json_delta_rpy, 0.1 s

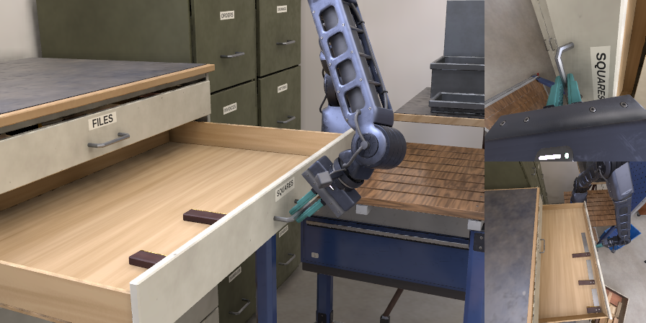R 60 531 876, 72 -1 -70, 70 0 72, 10. Camera -384 1650 1328, 44 -86 -27, -89 -45 -2

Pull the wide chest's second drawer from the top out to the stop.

{"arm": {"grip": 0.00}}
